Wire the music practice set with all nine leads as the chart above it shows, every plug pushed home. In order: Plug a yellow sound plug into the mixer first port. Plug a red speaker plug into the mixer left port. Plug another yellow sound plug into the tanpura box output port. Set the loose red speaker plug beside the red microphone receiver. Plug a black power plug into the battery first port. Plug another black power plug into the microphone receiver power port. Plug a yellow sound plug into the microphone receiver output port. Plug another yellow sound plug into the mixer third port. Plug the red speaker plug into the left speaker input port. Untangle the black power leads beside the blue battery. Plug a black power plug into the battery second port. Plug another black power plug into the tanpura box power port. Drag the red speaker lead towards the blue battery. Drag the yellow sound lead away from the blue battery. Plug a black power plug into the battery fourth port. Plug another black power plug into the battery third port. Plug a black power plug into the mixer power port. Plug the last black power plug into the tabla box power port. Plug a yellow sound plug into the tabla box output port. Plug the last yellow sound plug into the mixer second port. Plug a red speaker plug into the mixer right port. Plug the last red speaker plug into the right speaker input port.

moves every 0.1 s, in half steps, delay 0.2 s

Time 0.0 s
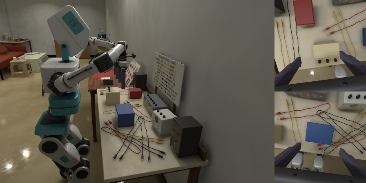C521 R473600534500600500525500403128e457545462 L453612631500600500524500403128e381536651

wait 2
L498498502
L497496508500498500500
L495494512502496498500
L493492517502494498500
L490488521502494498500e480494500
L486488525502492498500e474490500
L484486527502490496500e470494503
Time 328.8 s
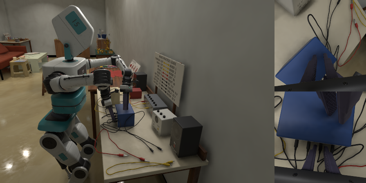C521 R460664528526596506524500403023e456564458 L482644527500593462464465413022e454572621

R505454425500520500500e461464425 L508444505
R517464398500526500500 L530448521500496496500
R524480385500530500500 L562468543503490492500
R530490383500532502500 L586482561503488492500
R532494383498532502500e430510408 L595490570503486492500e493496517
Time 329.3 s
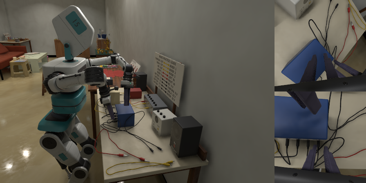C521 R461654513527596503511500401023e447557443 L484635529501593463465465413023e453569623

R532496383498532500500e426528416 L597496572505486490500e495496512
R532498381498532500500e423542421 L599496574505486488500e497498508
R534500381498534500500e426542434 L599498574505486490500
R536498382498536500500e433542450 L601498573505486490500
R540500384498542500500 L597500570505486490500
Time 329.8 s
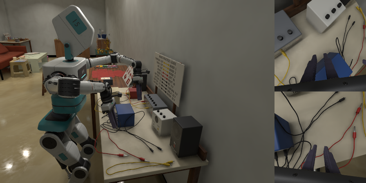C521 R469652480526597496481501402023e426564416 L510632548514593467473471408023e451568627

R546504385498550500500 L590498566505486490500
R555506393498560498500 L573498554505488490500
R561508400498568498500 L552498538503492492500
R564512412498574500500e542490522 L528500520502496496500
R566516430498576500500e557486533 L511500507502498498500
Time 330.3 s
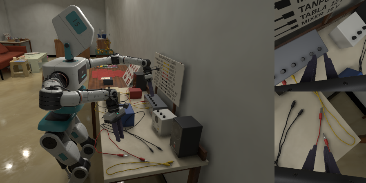C521 R483653446520597484436501424023e415572408 L536631567526593474483477404023e453571622

R558514451498564498500
R540510470498544498500
R523504486500524498500
L500500500
hold
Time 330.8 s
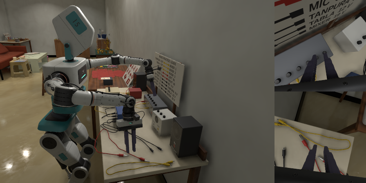C521 R496656431508597476405499468023e426571415 L539631569528593475484478404023e453571621

hold
hold
B502500505
B509500519
R502502502 L500502502 B517501536
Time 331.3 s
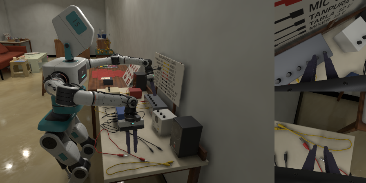C521 R497656431507597475404500471023e427571415 L539631569528593475484478404023e453571621

R506502503 L503504506 B522501548
B522501549
B518500540
B510500522
L500498496
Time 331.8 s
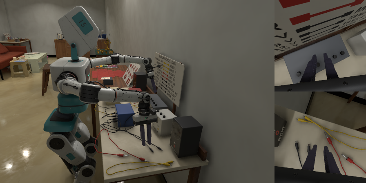C521 R519656450511597477409500458023e452571425 L542631593531593479497478402023e450571633

R496500496 L499498494
hold
hold
hold
hold
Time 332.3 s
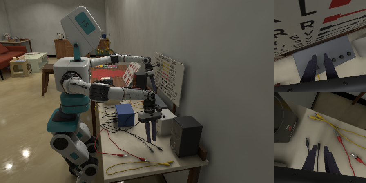C521 R524656456512597477411500455023e458571428 L542631598532593480501478402023e449571636

R500504500
R500522500500498500500
R502542502500494500500
R502556502500494500500
R502560502500494500500
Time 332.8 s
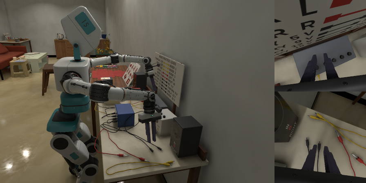C521 R525658456512597477411500454023e459572428 L542631599532593480501478402023e449571636

R500552502
R500536502
R500518500
hold
hold
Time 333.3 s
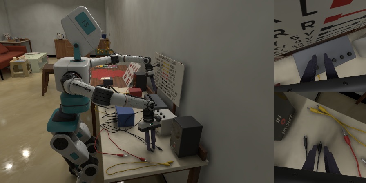C521 R525672456512597478413500451023e461577430 L542631599532593480501478402023e449571636

hold
R500500500500500500477
hold
hold
hold
R500496500 L500504500
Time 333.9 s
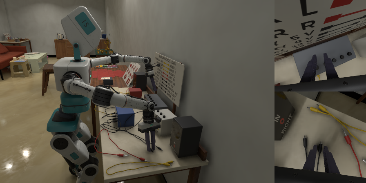C521 R525672456513597478413500451011e461577430 L542631599532593480501478402023e449571636

R500476502e498482500 L498526502
R498448504500498500500e491478493 L496550504500498500500
R494418519500490500500e485474487 L496558504
R489402535500480500500e485464491 L498550500
R485400558498470500500 L498530500
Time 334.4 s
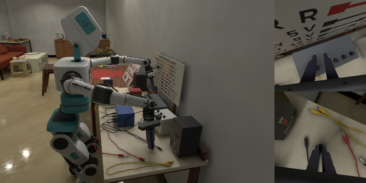C521 R525667457513597478413500450010e460574429 L542636599532593480502479402023e449574637

R483412576498462502500
R484430596500458502500
R488448610500458502500e528468542
R492462617500456500500e533468551
R493470621500456500500e535476555
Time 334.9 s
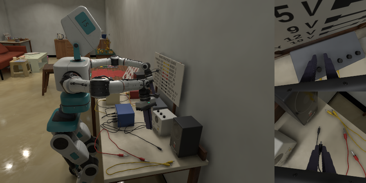C521 R521642474519597482432500427010e459566430 L541643599532593480502478402023e449577638

R491476623502458500500e536480561
R493480623502458500500e534482565
R493484623502458500500e532486571
R493490623500458500500e533494575
R491502623500460500500e531500580
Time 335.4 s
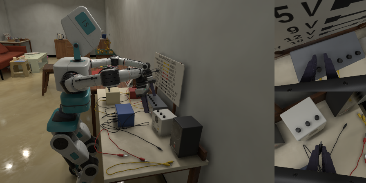C521 R519634507525596491467500406010e469558447 L541643599532593480502478402023e449577637

R489512623502462500500e527506582
R489528619502464500500e523514582
R490544613502468500500e522526584
R491560605502472500500e517534581
R494574593502476500500e513542577
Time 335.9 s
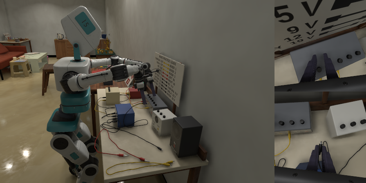C521 R516636541526597500504499400010e477559470 L541643599532593480502478402023e449577638

R504590566502484498500
R515596539502492498500
R526578520
R529550509
R518524502
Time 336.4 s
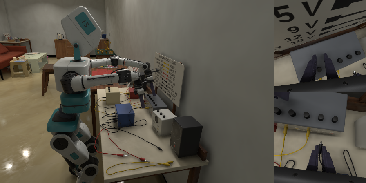C521 R516657563525597505523499403010e481572489 L541643599532593480502478402023e449577638

hold
hold
hold
R509500507500500498500 L500514500
R517498513 L500528500
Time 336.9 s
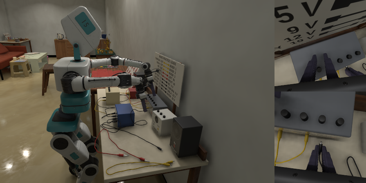C521 R520664564525597506523500403010e481577492 L541643599532593480502478402023e449577638

R519500512502500498500 L500532500
R519500506 L500528500
R520502504 L500528500
R523504506
R525502506e497496510 L498528498
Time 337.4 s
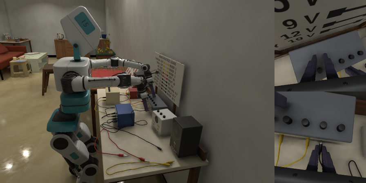C521 R524664566527596507523500403010e481578494 L541646599533592480502478402023e449579638

R527500506499500494500e497492510 L496528498
R527500506501500490500e498494502
R526500504503502488500e499496494
R522498502502502498500
R518498502501500506500
